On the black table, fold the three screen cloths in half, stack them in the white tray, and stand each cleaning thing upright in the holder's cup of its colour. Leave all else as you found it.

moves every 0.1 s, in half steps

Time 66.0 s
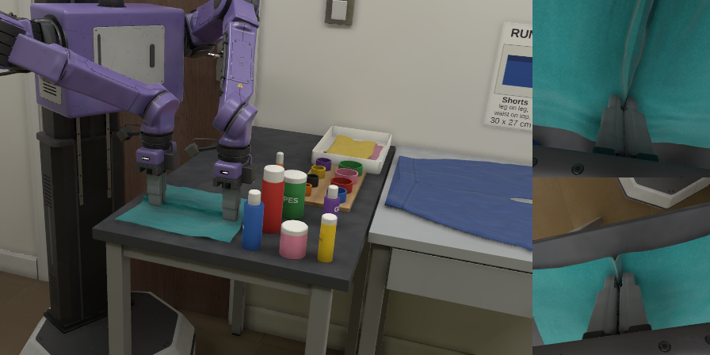C520 R448630548500600500531500595007e385539505 L489630535501600500532500595005e484526603

R500506498500500500495 L500506498500500500495
hold
R500504498
hold
hold
R500506498 L500508500
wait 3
L500506498
R500504498 Le510506503
R500500498 L500502498
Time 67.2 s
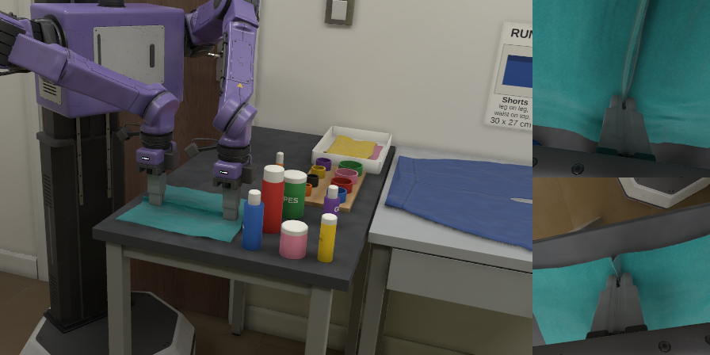C520 R448630548501600500531500595002e385539505 L489630535501600500532500595002e484526603

R500498498 L500498500
R500492500 L500494500e513500507
R500484500 L500484500e509494507
R500466502 L500468500
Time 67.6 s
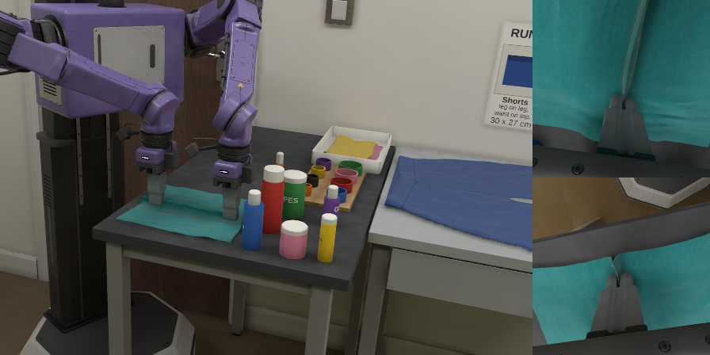C520 R448629548500600500531500595002e385539506 L489629535501600500532500595002e486526603

R500452502 L500452500500498502500
R498440500500500502500 L500440500
R498434500e482468504 L498434500
R500432500 L498432500502500500500
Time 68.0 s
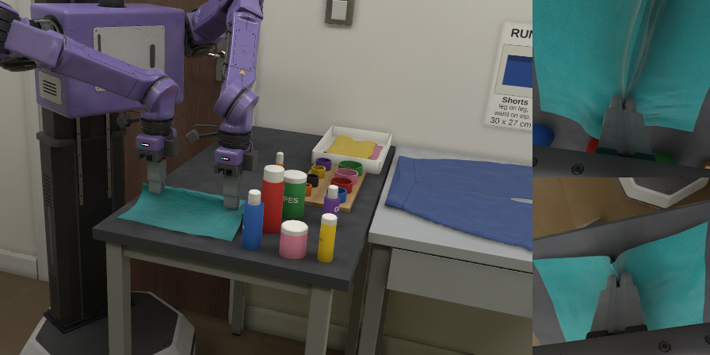C520 R448621548500600500531500595002e383534506 L489621535500600499531501595002e486521606

R500432500 L498432502
R500432500 L500432502
R500432502502502500500 L500432502
R498432500e479472506 L500432504
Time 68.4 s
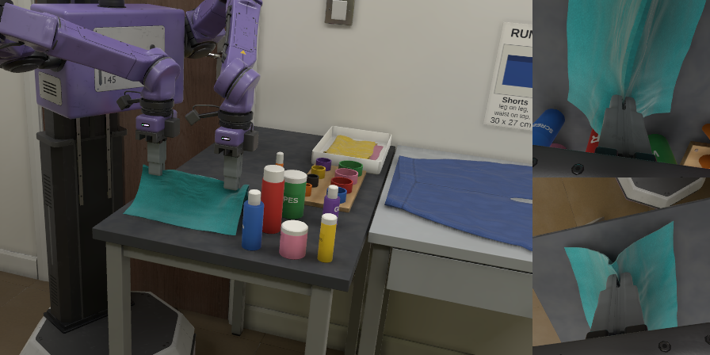C520 R448611548500600500531500595002e380529507 L489611535500600500531500595002e485516608

R498432498e479474506 L497434506
R497436494500496502500e480480504 L497438512500496500500
R497440490500492502500e479478506 L496444518500490502500
R497450490500482502500e482486504 L496450524500482502500
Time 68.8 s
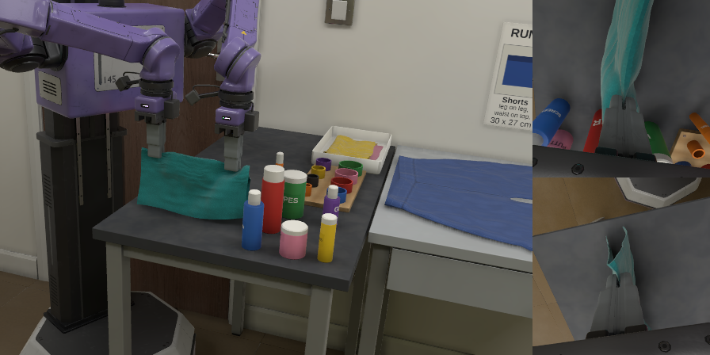C520 R447601548499600500530500595002e376525508 L489602536500600500529500596002e485511612

R499458490500472500500e484492503 L496456526500472500500
R499464490500466500500e486498499 L493462530502466500500
R499468490500462500500e486502497 L493464532502462500500
R497468488500462500500 L493468536502460500500
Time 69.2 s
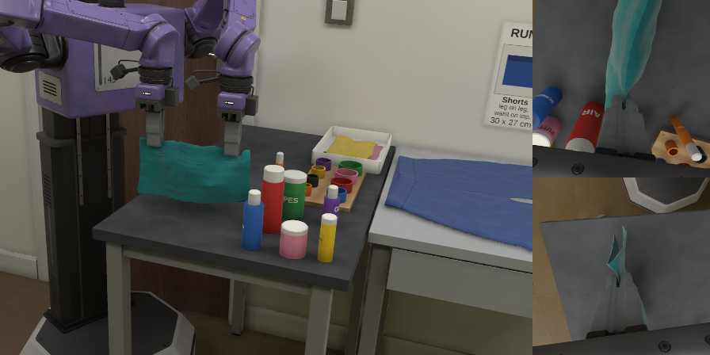C520 R447595546499600501515500599002e374524508 L488595540500600500514500599002e483505616

R497470486500460500500 L492468539500460500500
R497470486500460500500 L492470541500460500500
R497470486500460500500 L492470543500460500500
R495470486500460500500 L490470541500460500500
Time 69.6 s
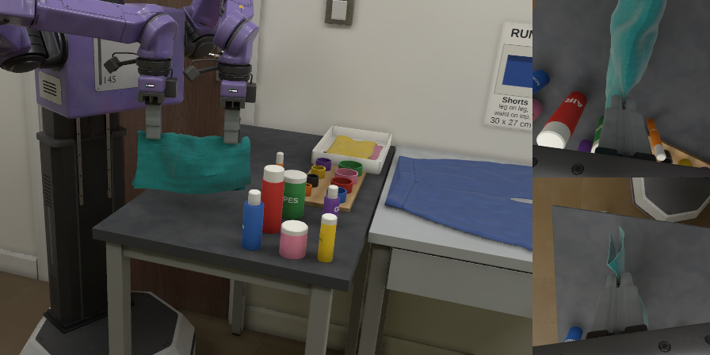C520 R447590544499600501495499600002e372525508 L487591546500600500493500600002e479499621

R495470486500460500500 L492470541500462500500e483466539
R495470484498460500500 L492470541500462500500
R497472486498462500500 L492470541500460500500
R497470484498462500500e492508497 L492470543502460500500
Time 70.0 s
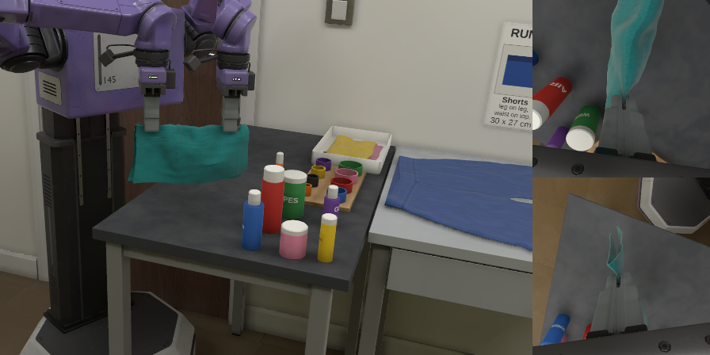C520 R446586542500600500474500597002e370525508 L485586552500600500474500596002e476493627

R497472486500462500500 L492472541502460500500
R497476486500466500500 L493476538502466502500
R497480488500472500500 L494480528500474500500
L496486518500482500500
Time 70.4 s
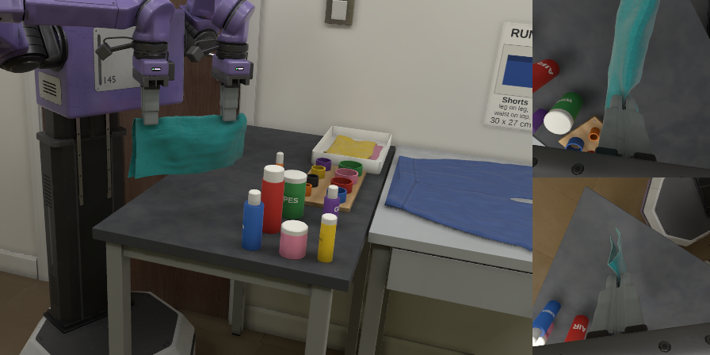C520 R446582539500600500457500590002e368526507 L484582558499600500456500590002e472489632

hold
hold
L500500502
hold
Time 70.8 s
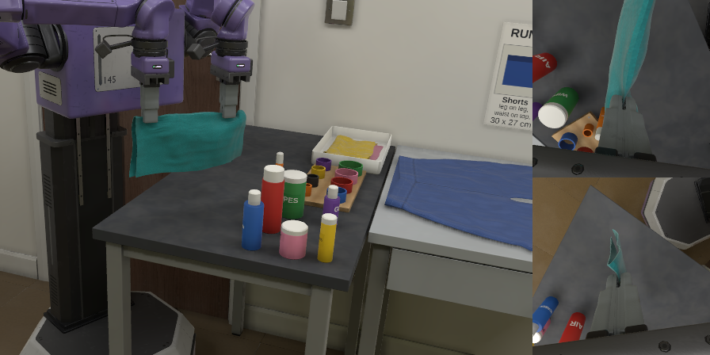C520 R446581539500600500454500589002e368526507 L484581559500600500452500588002e471488633

hold
hold
B500500503
B500500512
B500500525
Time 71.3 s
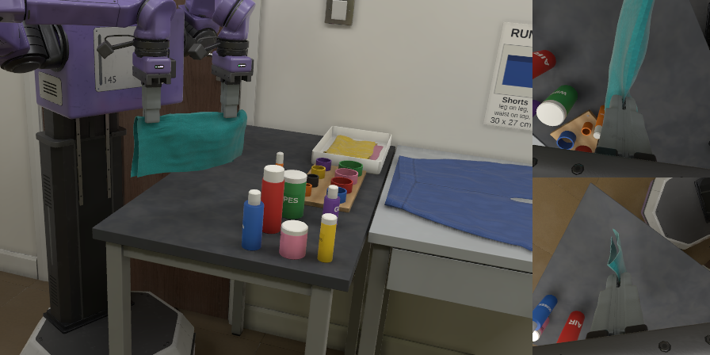C520 R447581540500600500452500588002e369526507 L485581561500600500450500587002e471488634

R502500502500498502500 B500500538
B500500548
L504500504 B500500558
R502498502 B500500566
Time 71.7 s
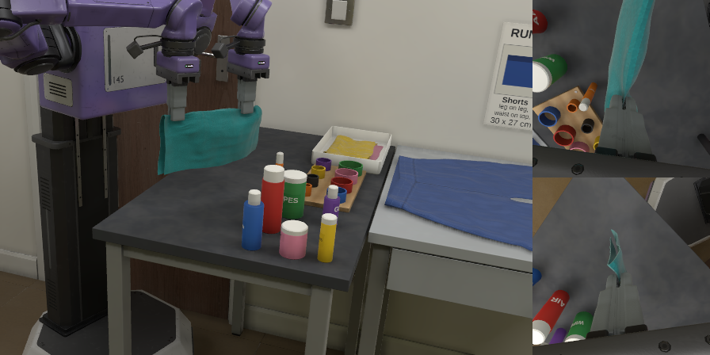C520 R460581548499600500439500580002e386526504 L495581574500600500439500579002e470488643

B500500573
B500500578
R502500502 B500500581
B500500583
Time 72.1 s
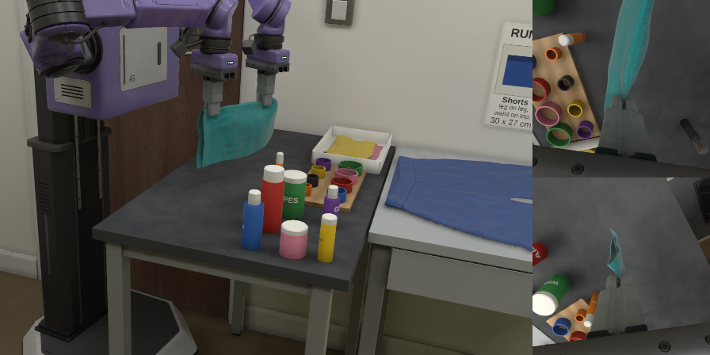C520 R477581564499600499423500564002e414526505 L505581597500600500423500563002e466488659

B500500583
B500500581
B500500577
B500500572
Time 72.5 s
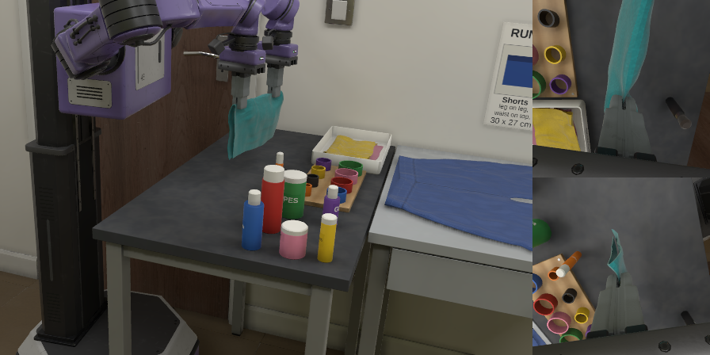C520 R491581583499600499411500545002e443526512 L510581622500600500410500544002e458488673

B500500565
B500500556
R498500498 B500500545
B500500535
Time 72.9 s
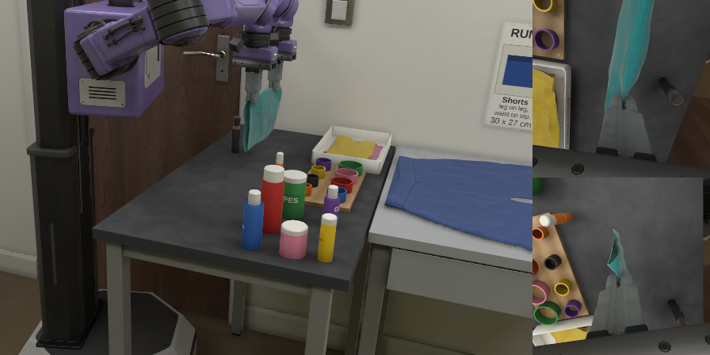C520 R497581598499600499405500531002e462526521 L510581639500600500405500530002e450488683

B500500523
L500500496 B500500511
R498500496
hold
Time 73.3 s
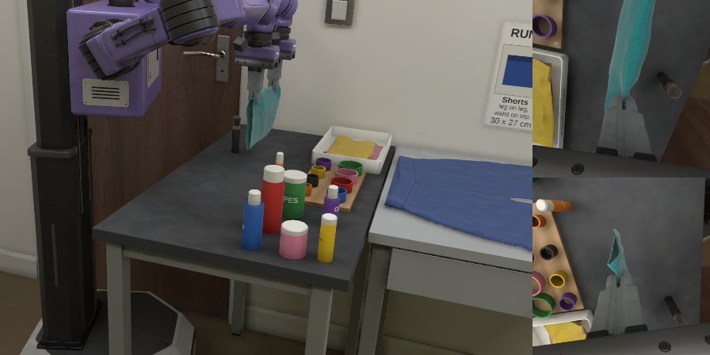C520 R498581601499600499404500528002e466526523 L510581642500600500404500527002e448488685

hold
hold
hold
hold
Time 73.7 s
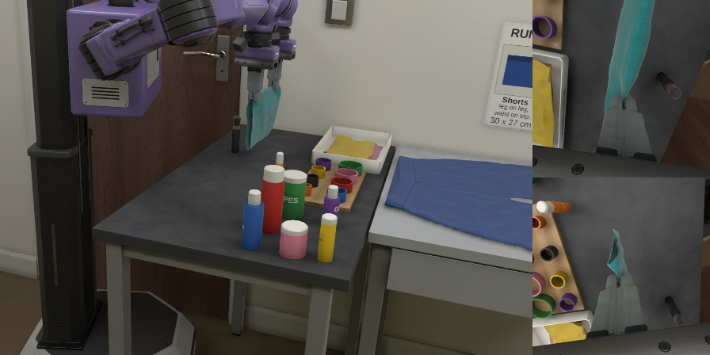C520 R497581600499600499404500528002e466526523 L510581642500600500404500527002e448488684

R513500507500500498500 L513500507500500498500
R527498514499500494500 L529498513499500494500
R550498524497500490500 L552498525497500490500
R569498534495500486500 L569498534495500486500
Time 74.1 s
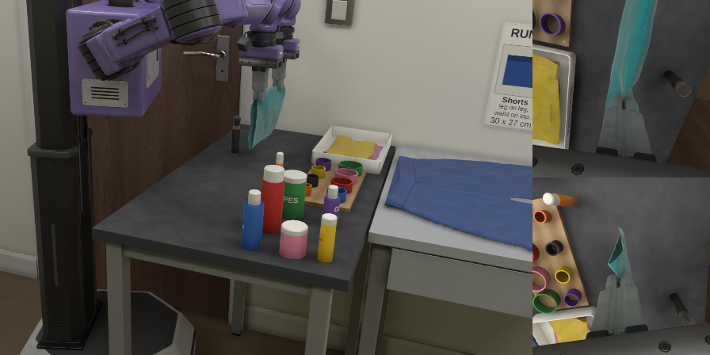C520 R502581602502600498404503528002e468525525 L514581644503600499404503527002e449489685

R581498541495500484500e540496552 L583498541495502484500
R586498544496500480500e539500554 L588498544496502482500
R588496544496500480500e539502556 L590496544496502480500
R590498544496500480500e537502557 L591498542494502479500
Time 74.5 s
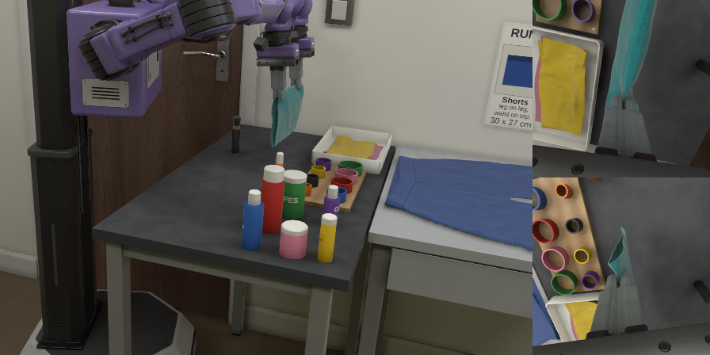C520 R515581609511599496405512528002e474525533 L527581650512599496405512528002e453491688

R591498542496500480500e535502559 L590498544494500479500
R591502542496500480500e535506559 L591502542494500479500
R591504542496500478500e533508559 L591504542496500480500
R593506542494500477500e531512561 L591506540496500480500
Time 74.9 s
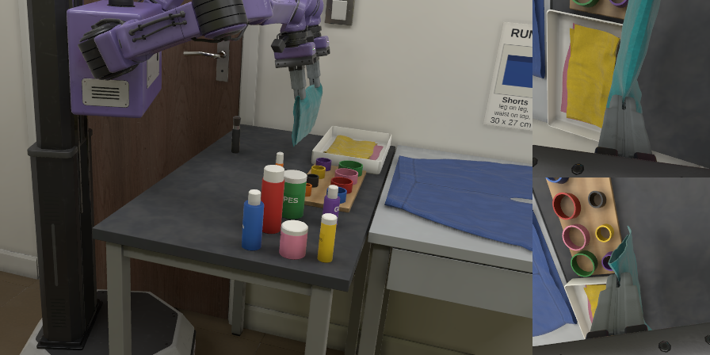C520 R528581615521598493407522528002e479525542 L541581657521597493407522528002e458494691

R593508540494500477500e531514563 L591510540494500479500
R593510538494500477500e529518563 L591512540494500479500
R593512538494500477500e527520563 L593512540494500477500
R593514538494500477500e524522564 L593512540494500477500
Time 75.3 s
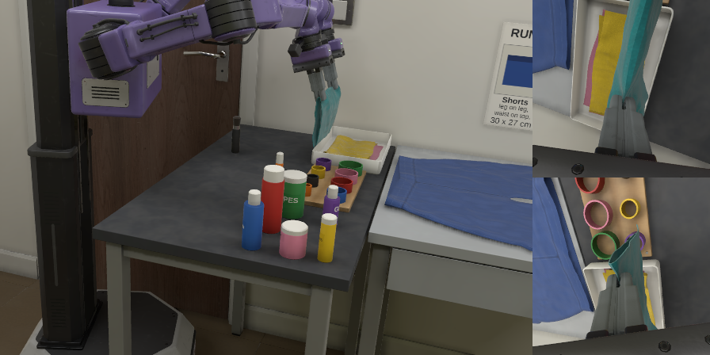C520 R542583621531594490410533527002e483528552 L555583663531594490410533527002e464499694

R591512538494500477500e522524566 L593512538494500477500
R591512538494500477500e520524570 L591512538494500477500
R591510538494500477500e518526572 L591512538494500477500
R593512538494500477500e515528576 L591512540494500477500
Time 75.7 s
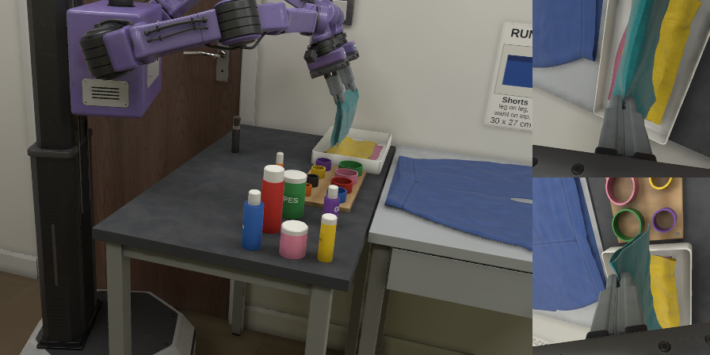C520 R556585627541590487414543526002e487531563 L569585668542590487414543526002e469505697

R593512538494500477500e511532577 L591512540494500479500
R593512538494500477500e509536583 L591512540494500479500
R593512538494500477500 L591512538494500479500
R589510538494500477500 L589510538494498479500
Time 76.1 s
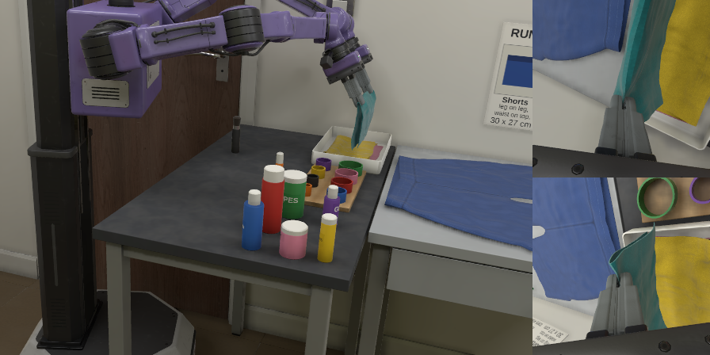C520 R570587633550585484419553525002e488536575 L582587674550585484419553525002e476513701

R577508533496500480500 L577508533494498481500
R562504528495500484500 L562506528495498484500
R541502516 L539504517
R521500508 L521502510
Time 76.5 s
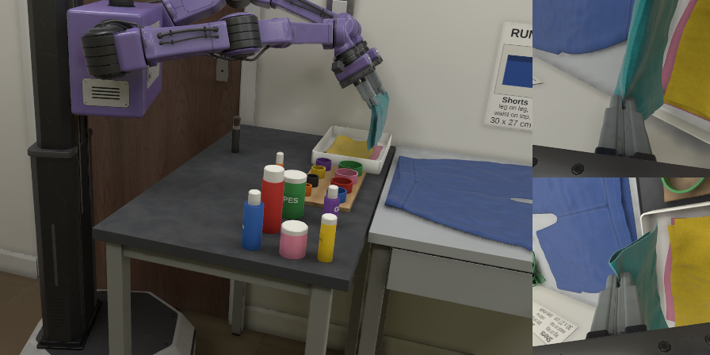C520 R579588637556581482423559523002e487541588 L592588679557580483423559523002e480522702

hold
hold
R502500500500500498500
hold
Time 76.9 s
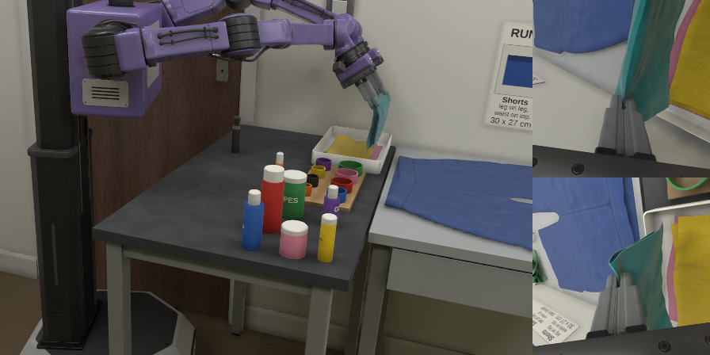C520 R579588637557580482423560523002e487542589 L592588679557580483423560523002e481523702

R500500500
hold
hold
hold
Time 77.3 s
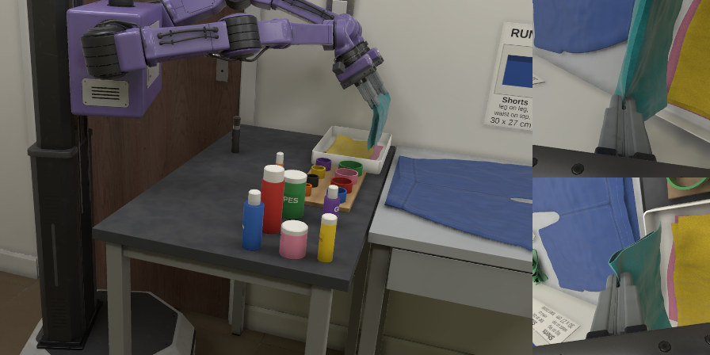C520 R579588637558580482424560523002e487542589 L592588679557580483423560523002e481523702

hold
hold
hold
hold
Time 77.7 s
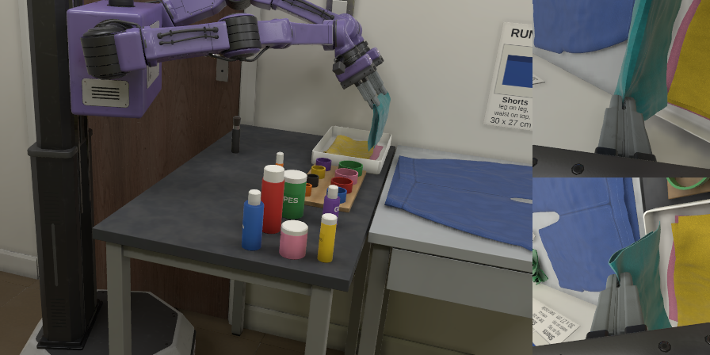C520 R579588637558580482424560523002e487542589 L592588679557580483423560523002e481523702

L500500500
R504506498 L502506498500502498500
R508512497 L506512497
R514524495500500498500 L512524495
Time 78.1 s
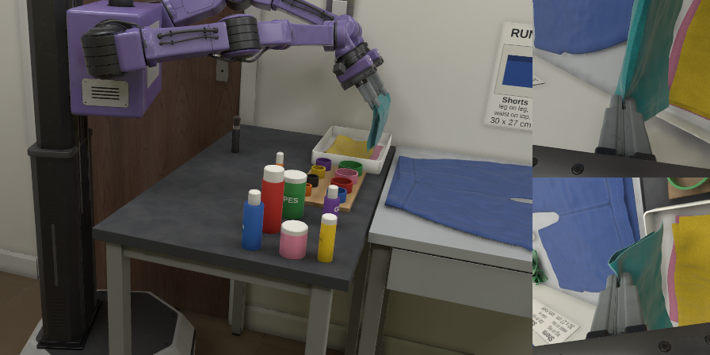C520 R580589637558580482424560523002e487542589 L593589679558580483424560523002e481523702

R518532496 L519532494498500498500
R519538494 L519540494498500496500
R514542495498500498500 L514542495
R500540500 L500540500
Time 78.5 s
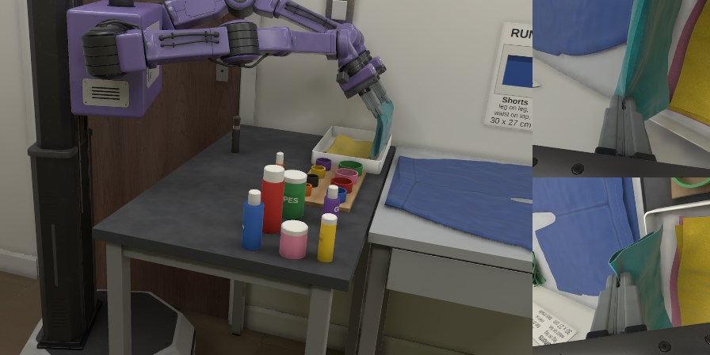C520 R583594636558579482424561523002e487545592 L595595678559579482425561523002e483528701

R486536505500500500500 L484538505500500500500
R471532509502498502500 L469532509502500504500
R463528511503500506500e507500470 L463526513503500506500
R459526512503500508500e505502470 L459526512503500508500
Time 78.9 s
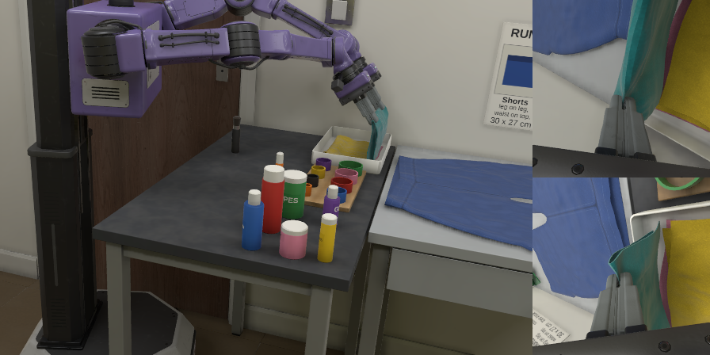C520 R579599637557580483423560523002e487546589 L591600679557580483424560524002e482527702

R457528512503500510500 L459526514503500510500
R459528512503500510500 L459528512503500510500
R459530512503500510500 L459530512503500510500
R459530512503500510500 L459530512503500510500
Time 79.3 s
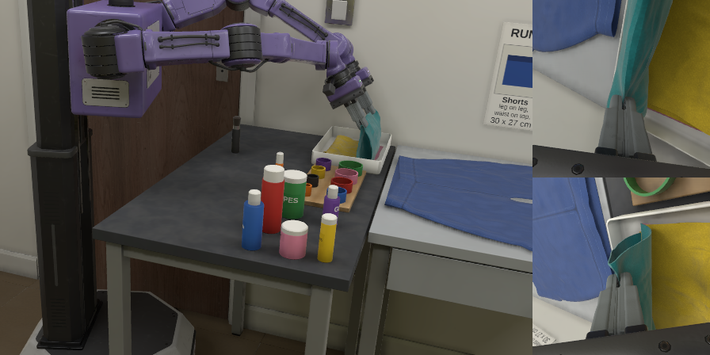C520 R574603639554583484421556524002e488547586 L586603681554583484421556524002e481524704

R459530510503500510500 L459532512503500510500
R461532513503500510500 L461532513503500510500
R461532511503500512500 L461532513503500512500
R463534511503500512500 L463534513503500512500e497498512
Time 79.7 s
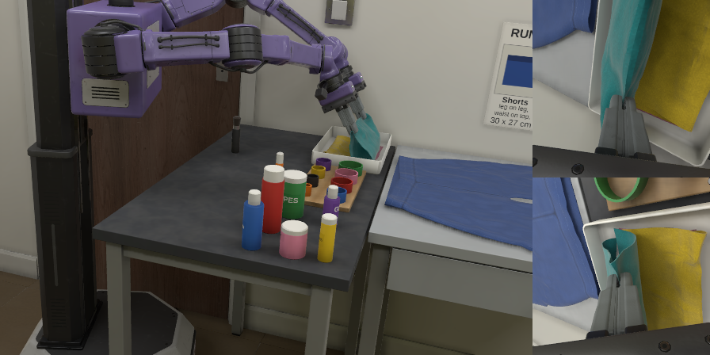C520 R567609641548586486417550525002e489547584 L579609683549586485418551525002e480522705

R463534511503500512500 L463536511503500512500
R463536511503500512500 L463536511503500512500
R463536511503500512500e503520494 L463536511505500512500
R463538511503500512500e502520496 L463536511505500512500
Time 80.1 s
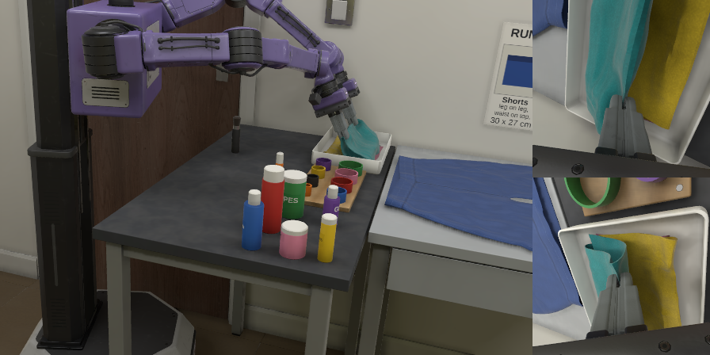C520 R561614643543589487414545526002e489548583 L574614684543589487415545526002e479522706

R463538511503500512500 L465536511505500512500
R465536511503500510500 L465536511503500510500
R465534511503500510500 L465534511503500510500
R469528509503500508500 L467530509
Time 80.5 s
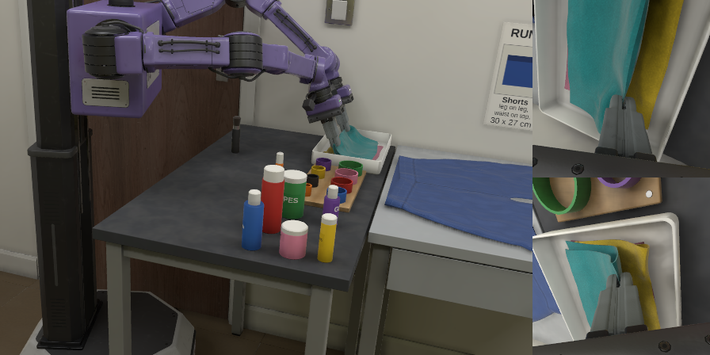C520 R556620644538592488412540526002e489551583 L568620686538592488412540527002e479522706

R473522508 L473522508501500506500
R484514505502500504500
hold
L496502502
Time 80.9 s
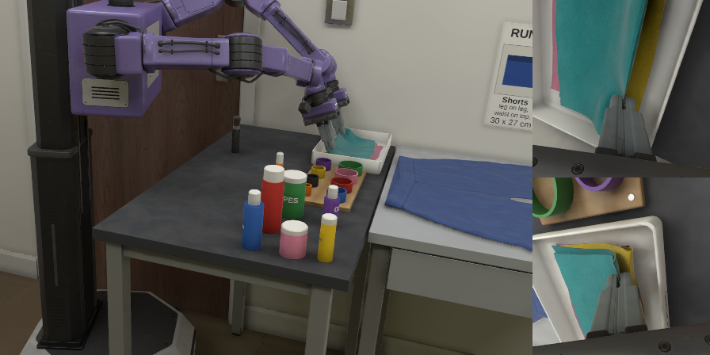C520 R553622645536593489411537527002e489551582 L566622687536592489412538527002e479521706

R498500500
hold
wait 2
R500500500500500500520 L500500500500500500520
hold
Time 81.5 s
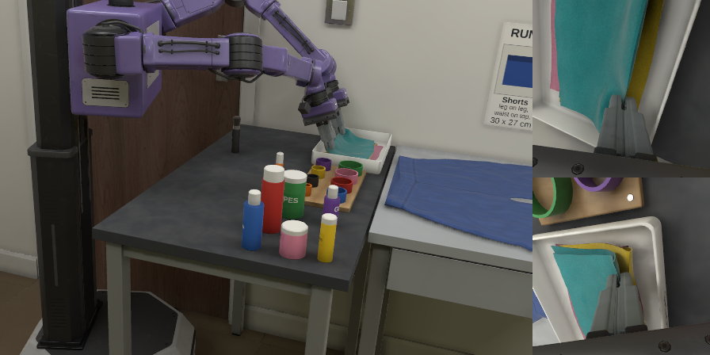C520 R553622645536593489411537527011e489551582 L566622687536593489412538527016e479521706

hold
hold
hold
R496490500 L496490500
R490474503500500500503 L490474503500500500503
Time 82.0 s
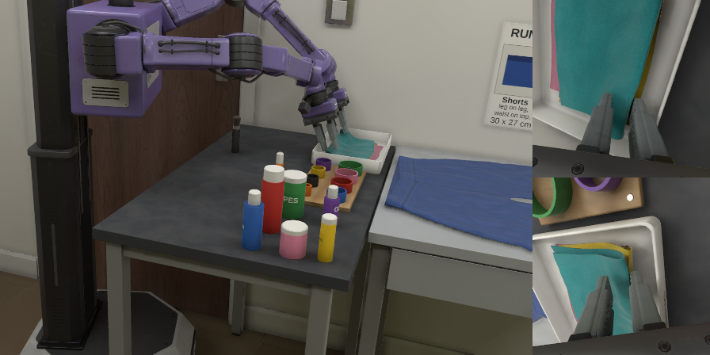C520 R553621645536593489411537527022e489551582 L565622687536593489411538527023e479521706

R482448504 L481450506502500500500
R471424507500500500504e499458484 L473424510502500502504
R465406509502500502500e500452482 L465406511502500504500
R461396513501500506505e495448486 L463396511503498508505
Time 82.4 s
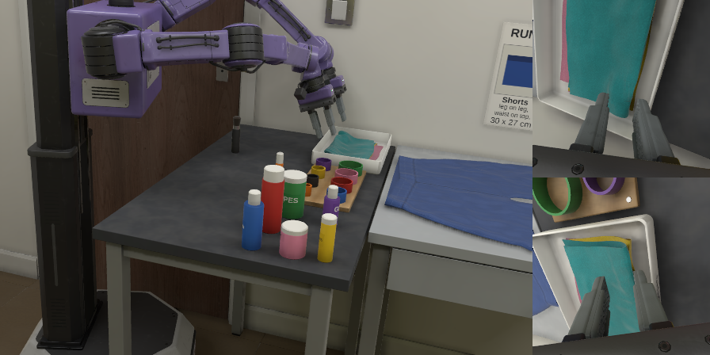C520 R549611646535593490411537527035e489546580 L562611688535593489411537527034e475514707

R457398512503500508500e493444485 L457394512503498510500
R449404512503500510500e493448487 L451398512503500512500
R439422509505508512500 L449410514503502512500
R429440506507520515500 L449430512505506514500
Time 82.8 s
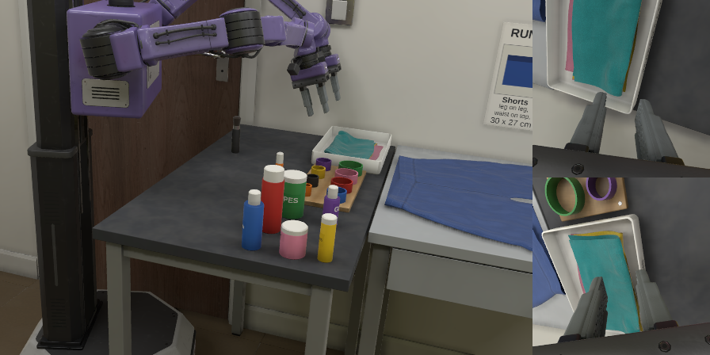C520 R541597648531595491410532529034e488538578 L555596690530595491409532528034e467504709

R421462503509534515500 L449446510507508517500
R413478502511542515504e491462485 L449460510507508517503
R407492502511546515500e492466481 L449466510508510519500e473480512
R402498501513546515503e492470479 L445472511506510519500
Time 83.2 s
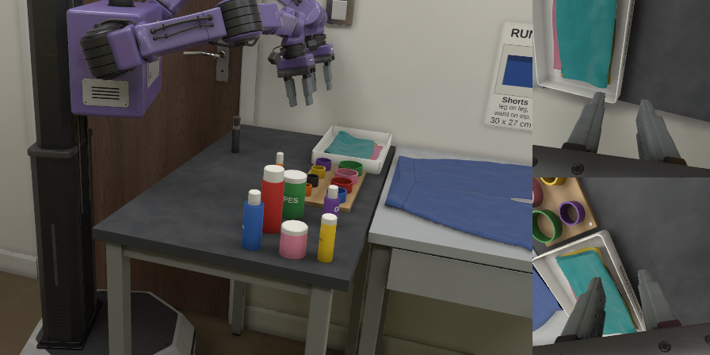C520 R529593648522597491416523548039e487531576 L547589691521597493408523533037e461499710

R398500499513546517500e490468475 L443472509506510519500
R398502499513546517500e490470477 L443474511507510517500
R398502501513546517500e490470479 L443474511509510517500
R398502501511546517503e488470477 L443474511509510517503
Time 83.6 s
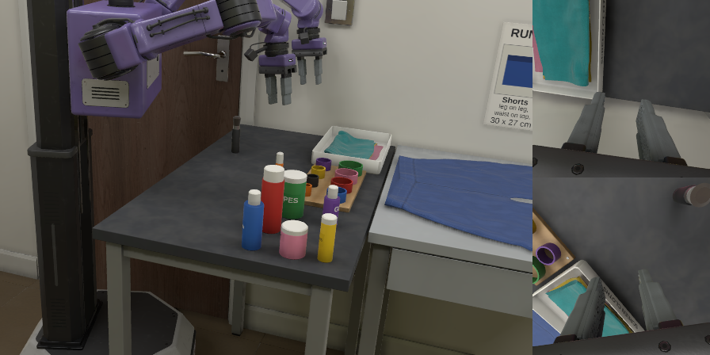C520 R513593648512599494428513568042e485527572 L538585693513599496409513539037e457497712

R397502503511546515500e488472479 L441476511508510519500
R400502501511546515500e488472479 L441474511506510519500
R407502502511542515500e490476479 L447476509507510517500
R422500501509536513500e491480483 L455480508505508514500
